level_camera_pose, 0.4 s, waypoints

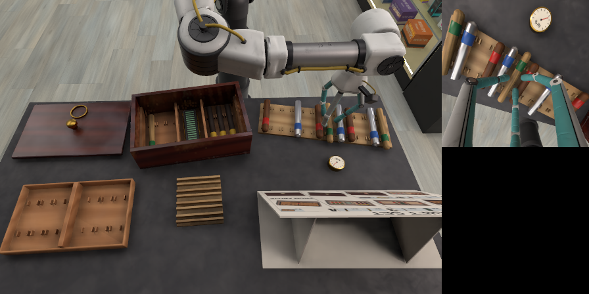R 317 645 501, 0 100 0, -99 0 16, 30, tips 0 -22 200, 19 11 200, -19 11 199. Base. Camera 1541, -2 85 53, 100 2 0
R579661375500600500401500516030t500500500i500500500m500500500 B500500500

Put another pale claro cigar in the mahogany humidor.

R579665375500600500401500516030
